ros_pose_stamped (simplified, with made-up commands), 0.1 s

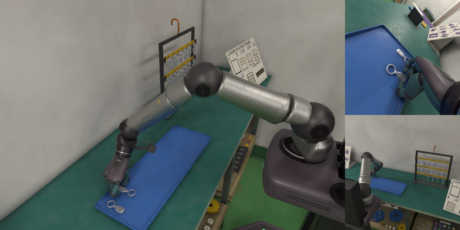R 607 274 780, 6 1 -100, -11 99 0, 15, tips 17 26 107, 17 68 107, 7 44 74, -10 40 66, -21 39 60. Base. Camera 148 719 1496, 40 -74 -54, -89 -46 -1
pose: {position: {x: 0.6074, y: 0.2739, z: 0.7797}, orientation: {x: -0.053, y: 0.998, z: 0.004, w: 0.031}}
gripper: {position: 0.0151}
thumb: {thumb_x: 0.0169, thumb_y: 0.0256, thumb_z: 0.1065}
index: {index_x: 0.0173, index_y: 0.0676, index_z: 0.1071}
middle: {middle_x: 0.0066, middle_y: 0.0437, middle_z: 0.0739}
ring: {ring_x: -0.0098, ring_y: 0.0403, ring_z: 0.0660}
little: {little_x: -0.0214, little_y: 0.0394, little_z: 0.0597}
base: {forward: 0.0000, left: 0.0000, turn_left: 0.000}

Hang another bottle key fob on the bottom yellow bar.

pose: {position: {x: 0.6076, y: 0.2730, z: 0.7769}, orientation: {x: -0.053, y: 0.998, z: 0.003, w: 0.031}}
gripper: {position: 0.0138}
thumb: {thumb_x: 0.0168, thumb_y: 0.0281, thumb_z: 0.1065}
index: {index_x: 0.0173, index_y: 0.0658, index_z: 0.1079}
middle: {middle_x: 0.0066, middle_y: 0.0437, middle_z: 0.0740}
ring: {ring_x: -0.0099, ring_y: 0.0404, ring_z: 0.0658}
little: {little_x: -0.0212, little_y: 0.0394, little_z: 0.0597}
base: {forward: -0.0002, left: 0.0002, turn_left: 0.000}
